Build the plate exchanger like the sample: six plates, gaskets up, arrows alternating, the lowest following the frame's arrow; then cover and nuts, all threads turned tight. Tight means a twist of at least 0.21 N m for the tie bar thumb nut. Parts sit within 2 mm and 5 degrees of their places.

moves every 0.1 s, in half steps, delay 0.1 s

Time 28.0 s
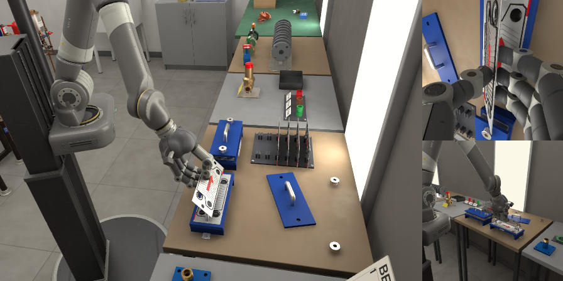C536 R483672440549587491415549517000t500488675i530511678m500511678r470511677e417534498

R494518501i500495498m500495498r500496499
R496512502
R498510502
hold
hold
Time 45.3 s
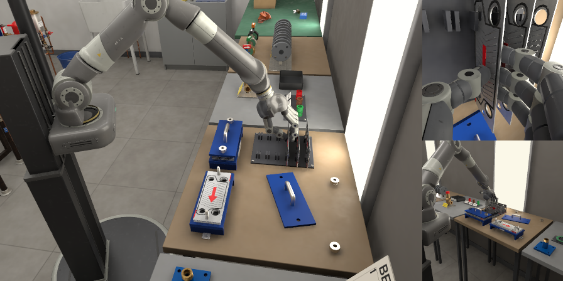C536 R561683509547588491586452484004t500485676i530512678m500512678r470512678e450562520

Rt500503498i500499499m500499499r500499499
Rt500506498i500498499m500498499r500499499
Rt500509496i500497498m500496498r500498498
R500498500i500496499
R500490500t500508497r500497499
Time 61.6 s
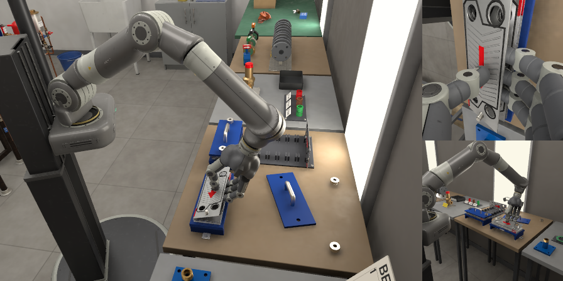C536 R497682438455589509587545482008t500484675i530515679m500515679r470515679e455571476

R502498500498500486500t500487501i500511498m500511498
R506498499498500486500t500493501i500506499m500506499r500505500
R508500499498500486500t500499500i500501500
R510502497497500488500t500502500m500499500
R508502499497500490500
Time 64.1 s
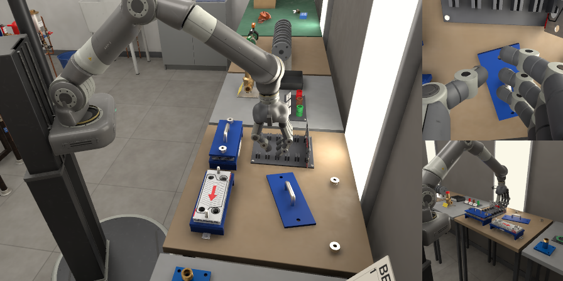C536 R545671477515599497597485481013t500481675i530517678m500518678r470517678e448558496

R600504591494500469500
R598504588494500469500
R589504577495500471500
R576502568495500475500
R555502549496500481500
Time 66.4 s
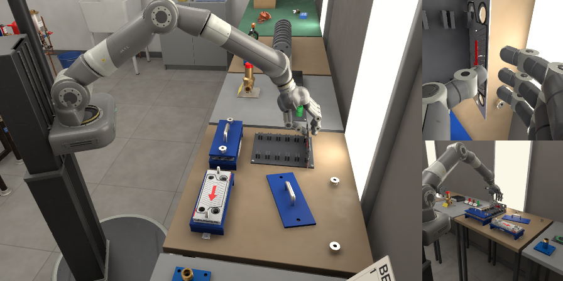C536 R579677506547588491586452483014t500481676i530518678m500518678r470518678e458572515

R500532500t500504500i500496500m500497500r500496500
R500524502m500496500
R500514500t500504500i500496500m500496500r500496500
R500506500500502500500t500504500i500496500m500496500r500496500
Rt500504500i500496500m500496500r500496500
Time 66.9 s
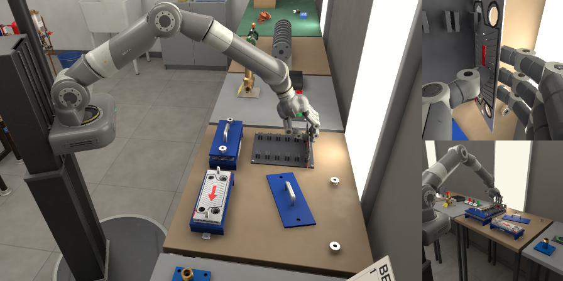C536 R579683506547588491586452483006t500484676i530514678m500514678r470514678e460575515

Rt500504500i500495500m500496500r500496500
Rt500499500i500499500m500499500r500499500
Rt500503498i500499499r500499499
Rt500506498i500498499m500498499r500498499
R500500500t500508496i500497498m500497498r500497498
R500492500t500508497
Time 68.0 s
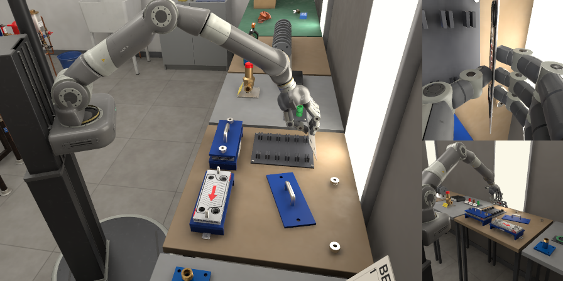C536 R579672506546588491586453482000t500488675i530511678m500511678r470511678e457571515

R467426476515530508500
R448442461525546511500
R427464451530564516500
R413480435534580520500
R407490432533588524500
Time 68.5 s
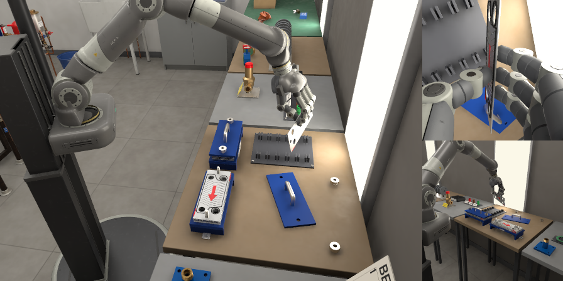C536 R562656494531595493568473432000t500488675i530511678m500511678r470511678e448558512

R404494430529592526500
R404496432523592525500
R404494432519594523500
R402496432514594516500
R400498431511594505500
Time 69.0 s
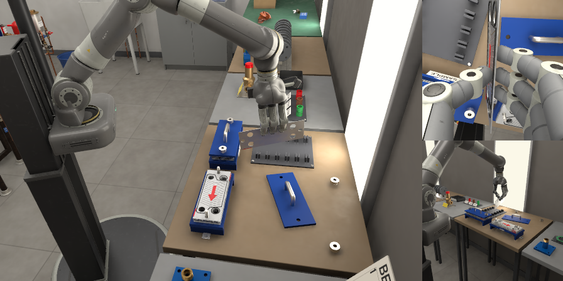C536 R538655477510600498499498400000t500488675i530511678m500511678r470511678e444554511

R398500431509594493500
R396504431508594481500
R395508433509592473500
R395508433514590469500e416450496
R397512433518590468500e418454480
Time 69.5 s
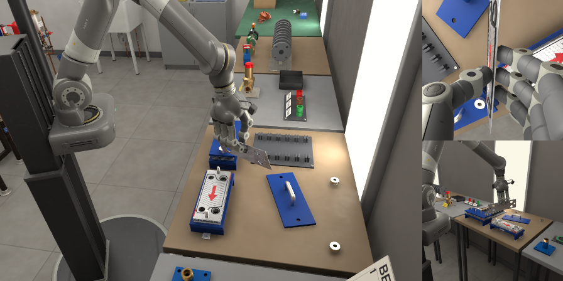C536 R509656458524597496423516439000t500488675i530511678m500511678r470511678e426540511

R401516438522586468500e420460462
R414524445521570472500e439472458
R433530456519554476500
R452538468516542482500
R464546478512528487500
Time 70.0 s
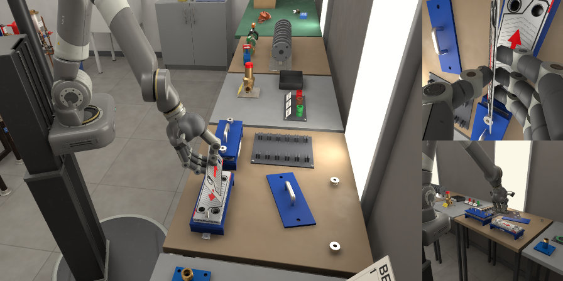C536 R487662443545589491411546506000t500488675i530511678m500511678r470511678e408531501

R477550487507516493500
R488548497
R494538501
R494528501
R492518501
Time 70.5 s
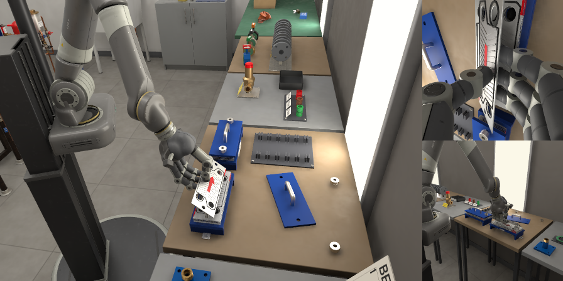C536 R482674440549587490415550517000t500488675i530511678m500511678r470511678e415534496

R496512502t500505499i500495498m500495498r500495498
R498508502
hold
hold
R500504500
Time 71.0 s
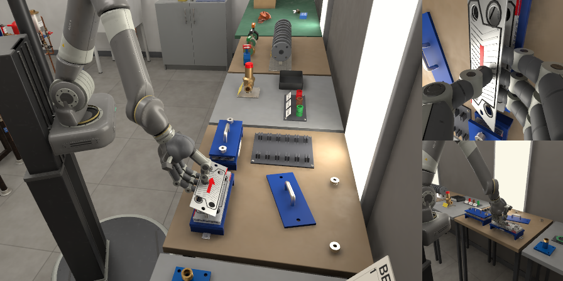C536 R481676441549587490415550517001t500488675i530512679m500512679r470512679e417535495

R500506500
R502508500
R502510500
R504512500
R506514501
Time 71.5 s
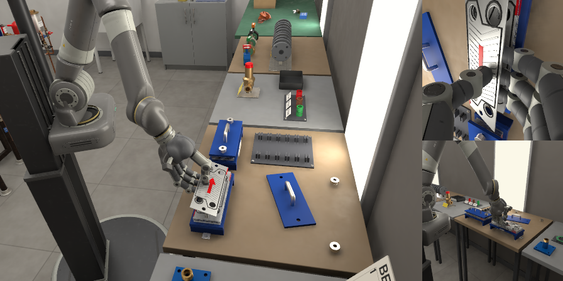C536 R482677441549586490415550517002t500488675i530513679m500513679r470512679e418535495

R508514499t500504499i500492497m500493497r500493497
R508514499
R506516499
R504512500i500496498
R502504500
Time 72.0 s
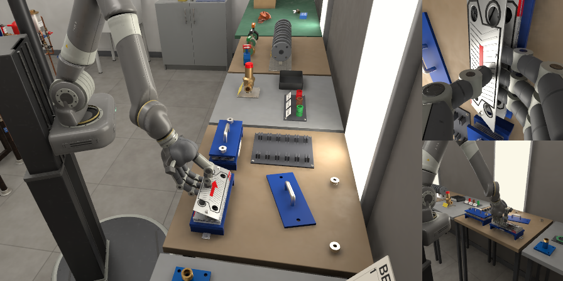C536 R483680440549587490415550516002t500487675i530512679m500512679r470512679e422537495

Ri500494497
R504504500
hold
hold
R504502500500500502500
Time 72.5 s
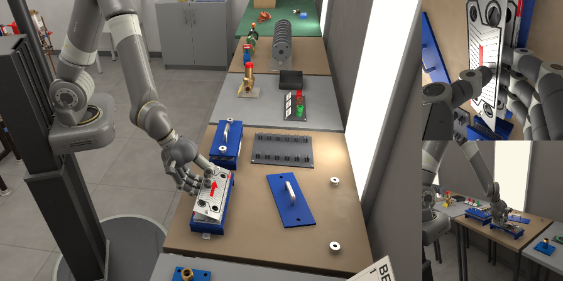C536 R483680440549587490415550516002t500487675i530512679m500512679r470512679e423538495

R504504500500500504500t500504499i500495498m500495498r500495498
R506504501501500506500t500501500i500498499m500498499r500498499
R508502501503500508500t500499500i500501500m500501500r500501500
R508500499503500510500t500497501i500502500m500502500r500501500
R508500499501500512500t500496500i500502499m500502499r500502499
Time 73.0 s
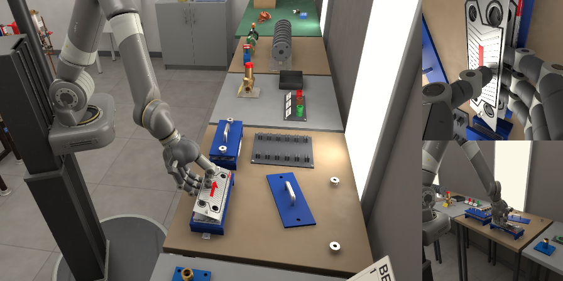C536 R484680440545589491413546517004t500487675i530514680m500515679r470515679e423538495

R506500501503500512500t500495500i500503499m500503499r500503499
R500500502504500515500t500488500i500509499m500509499r500509499
R494500501502500516500t500487501i500509499m500509499r500509499
R490500503502502514500t500492501i500505500m500505500r500505500
R490500501501502510500t500498501i500501500m500501500r500501500
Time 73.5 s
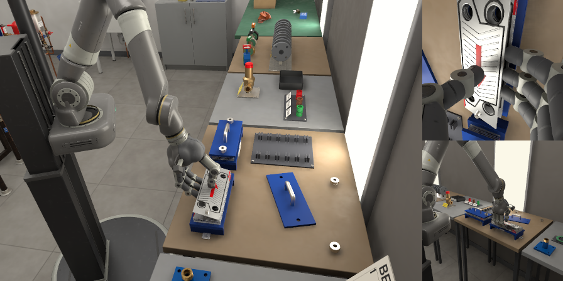C536 R483680441533594493408534518026t500475676i530524678m500524678r470524678e426539499

R492502499501500508500t500501500i500499500m500499500r500499500
hold
Ri500499500m500499500r500499500
Rt500501500
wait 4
R502500502
hold
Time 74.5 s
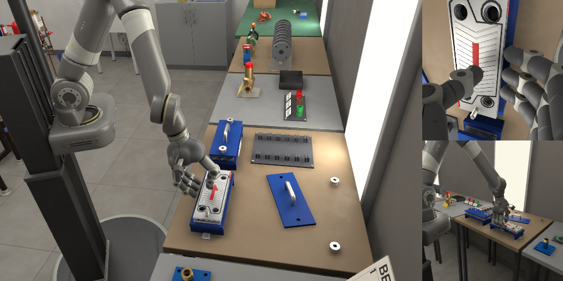C536 R482681441529596494406529518025t500475676i530523678m500523678r470523678e428541501

hold
hold
R500490500
R498478502
R494460503500496504500
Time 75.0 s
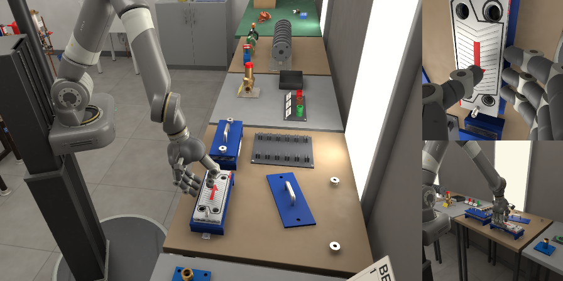C536 R482678441529596494406529518025t500475676i530523678m500523678r470523678e426540503

R487444505499492508500t500497500i500503500m500503500r500503500
R476432513500486514500
R464426518501480522500
R455426521501474526500
R453432522502472531500e451480506
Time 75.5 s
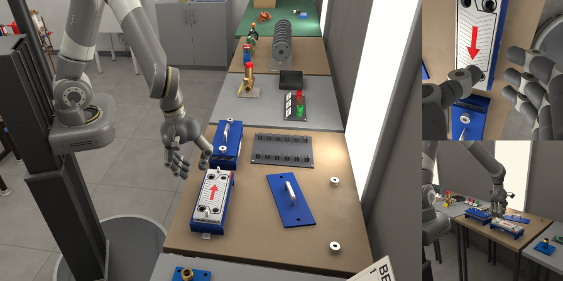C536 R475662444517599497402517506030t500473676i530526678m500526678r470526678e416535508

R457448519503476527500e466488500
R471466511502484518500
R485482506503490510500
R496494503501496506500
hold
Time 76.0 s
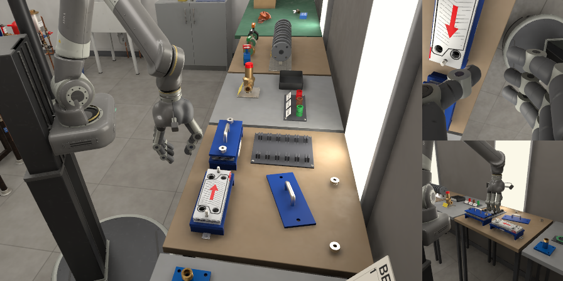C536 R466651448501600500401501489030t500472676i530526678m500526678r470526678e406531508

hold
hold
B505500494
B518500480
B533499463
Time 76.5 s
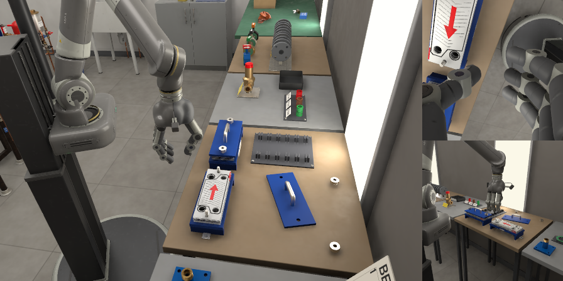C536 R467651447500600500400500491030t500472676i530526678m500526678r470526678e408531509

R506502499 B545498450
B552497443
B555497441
B551497445
B543498453
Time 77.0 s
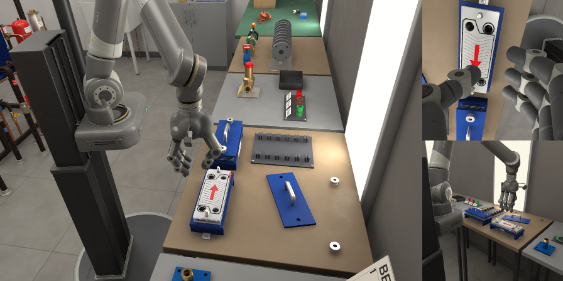C536 R482651429500600500401500511030t500472676i530526678m500526678r470526678e434531502

B531499466
B516499483
hold
hold
R500500502
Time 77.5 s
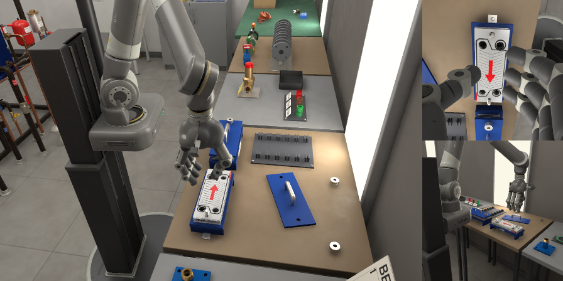C536 R486651421499600500402499520030t500472676i530526678m500526678r470526678e449531497

hold
hold
hold
R512504503500498500500 B500500500
R531510508500496500500
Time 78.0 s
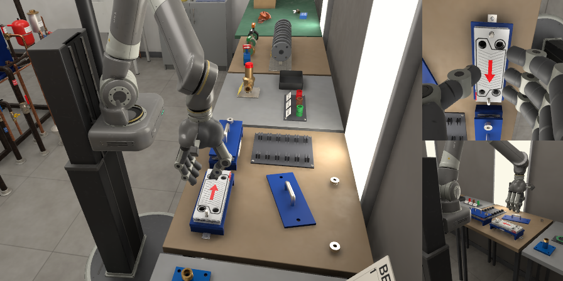C536 R487651422500600500402500520030t500472676i530526678m500526678r470526678e448531497

R557520515500494500500
R578528522500490500500
R599534528500486500500
R613540532500486498500
R619542533500486498500
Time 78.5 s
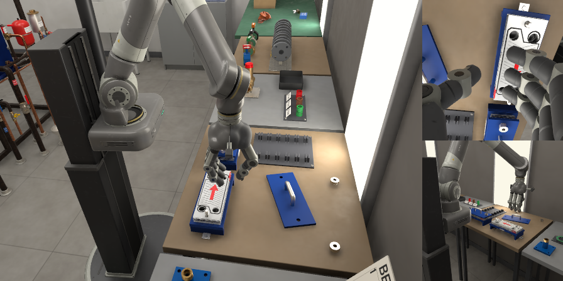C536 R507659427499600500401499510030t500472676i530526678m500526678r470526678e462537499

R619540533500484498500
R619540533498484498500
R617540532498486498500
R605536529500486498500
R588530523500488496500
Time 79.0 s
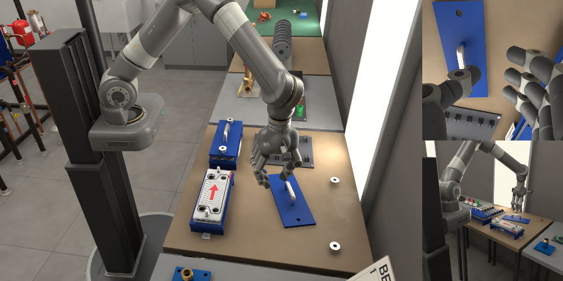C536 R540670437499600500400499496031t500472676i530526678m500526678r470526678e482552502

R561520515498492496500
R537510511500496498500
R517504506500498498500
hold
hold
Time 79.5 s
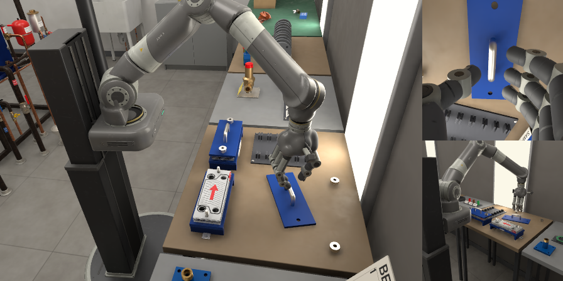C536 R552675440499600500400499491031t500472676i530526678m500526678r470526678e490560502

hold
R502506502
R500514504
R499524510
R499534512
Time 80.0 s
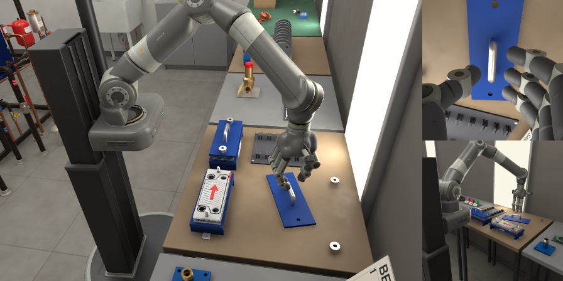C536 R552677441500600500400500491031t500472676i530526678m500526678r470526678e490560502

R498544514
R499548512
R499542508
R500532502t500504500i500495500m500496500r500496500
R500522500t500505500i500494500m500495500r500495500
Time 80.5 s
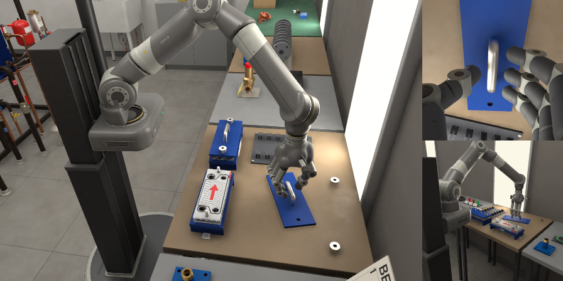C536 R552688444500600500400500491030t500472676i530526678m500526678r470526678e494565503

R500514500t500505500i500494500m500495500r500495500
R500506500t500505500i500494500m500495500r500495500
Rt500505500i500494500m500495500r500495500
Rt500505500i500494500m500495500r500495500
Rt500505500i500494500m500495500r500495500
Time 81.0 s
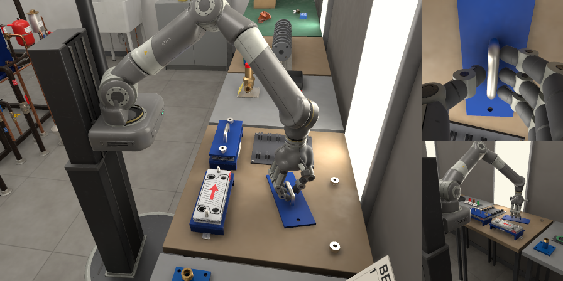C536 R552691443500600500400500491015t500480676i530517679m500518678r470518678e495567503

Rt500505500i500499499m500495500r500495500
Rt500500499m500498500r500500499
Rt500510496i500492497m500495498r500495498
Rt500520490i500486495m500490495r500489495
Rt500528486i500482493m500485493r500485494
hold
Rt500526487
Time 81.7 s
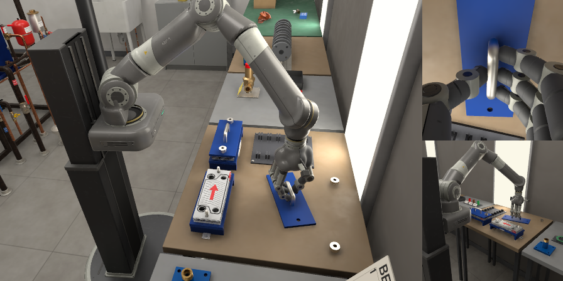C536 R552691443500600500400500491007t500484675i530514678m500514678r470515677e495567503

hold
hold
R500496500
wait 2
R502490500
R500480500
R500458500
R496434500
R482418498
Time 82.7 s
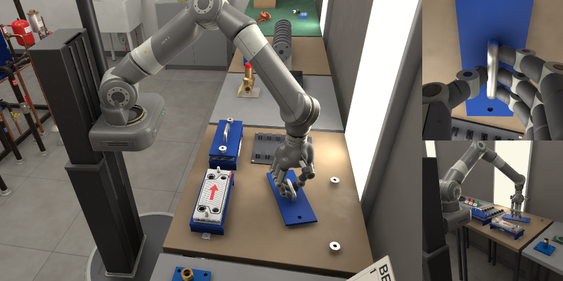C536 R552687443500600500400500491008t500483675i530514678m500514678r470515678e494565503

R464402498500504500500
R440412495500508500500
R420432494500512500500
R402456492500514500500
R392470493502514500500
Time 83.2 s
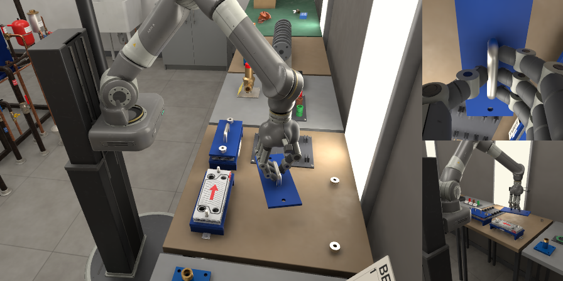C536 R534667442501600499400501499008t500484675i530514678m500514678r470515678e477547506

R386482492502514502500
R388490492500514502500
R390492493500516502500
R394488493500516502500
R406486493500512502500
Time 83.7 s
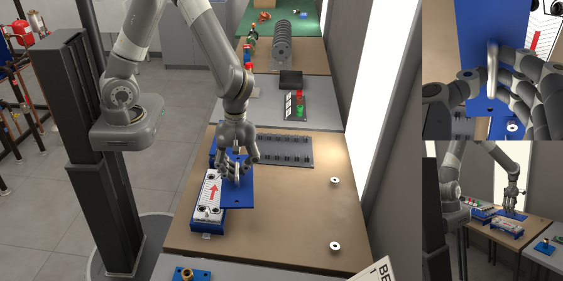C536 R506666440501600500401501512008t500484675i530514678m500514678r470515678e462538505

R424488495500510502500
R450496496
R474504497500504502500
R490506497
R498504500500500500500
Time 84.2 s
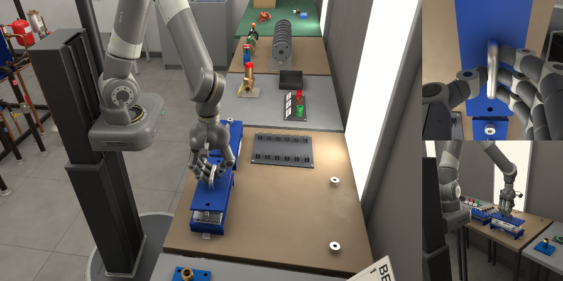C536 R491667439500600500402500519008t500483675i530514678m500514678r470515678e452533503

R500498500
hold
hold
Ri500485494r500485494
hold
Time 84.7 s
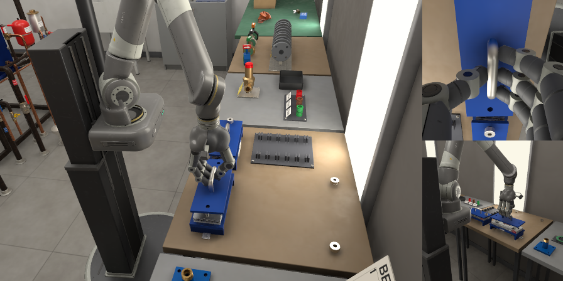C536 R491668439500600500402500519008t500483675i530514678m500514678r470515678e453533503

hold
R498492500
R498494500
hold
hold
hold
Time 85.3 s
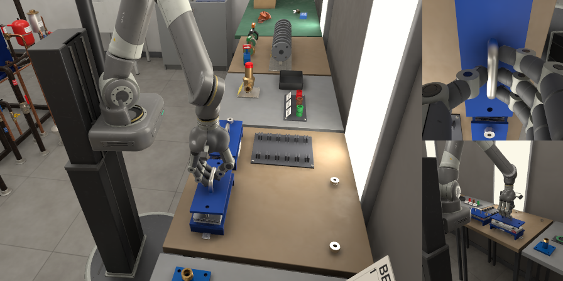C536 R491668439500600500402500519008t500484675i530514678m500514678r470515678e454533503

hold
R500492502
R498496502
R498498502500502500500
R498500500
R498502500
R498502500
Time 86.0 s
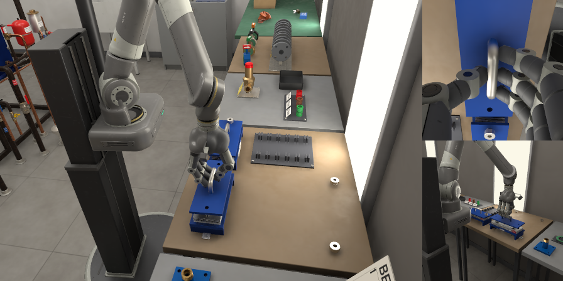C536 R490670439500600500402500520008t500484675i530514678m500514678r470515678e455534503

R498500500
R500498502
R500496500
hold
hold
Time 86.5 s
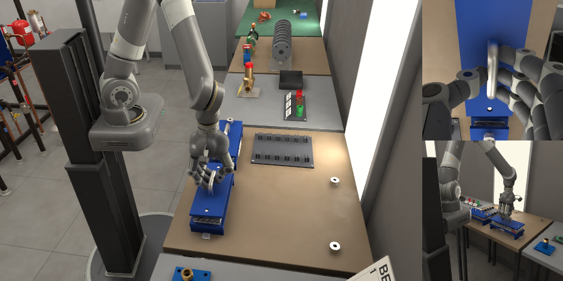C536 R490672439500600500402500520008t500484675i530514678m500514678r470515678e457535503

hold
R500492500
R500494502
R500498502500502500500
R500500502
R500502502
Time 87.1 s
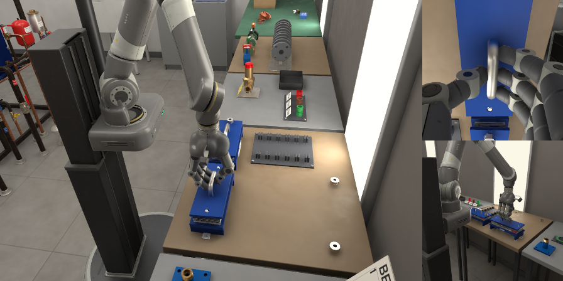C536 R490673439500600500402500521008t500484675i530514678m500514678r470515678e458535503

R500502502
R500502502
R500504502
hold
hold
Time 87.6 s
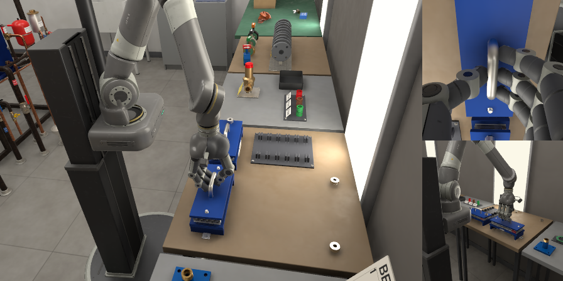C536 R490674439500600500402500521007t500484675i530514678m500514678r470515678e459536502

R498498502
R498494502
hold
R502496502
hold
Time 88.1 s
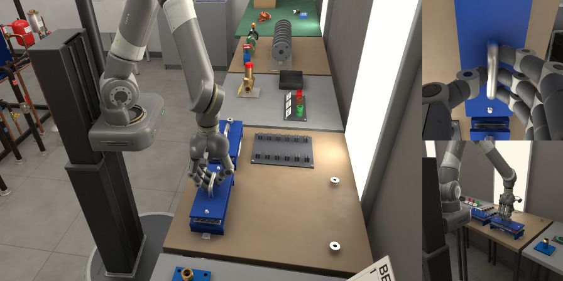C536 R490674439500600500402500521007t500484675i530514678m500514678r470515678e458536503

hold
R500496504
hold
R498498504
hold
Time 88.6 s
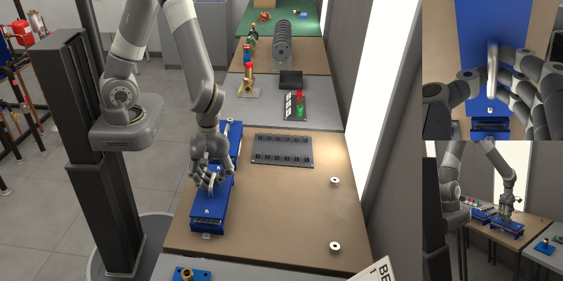C536 R490674439500600500402500521007t500484675i530514678m500514678r470515678e459536503

hold
R498498502
R500500500
hold
R500502502
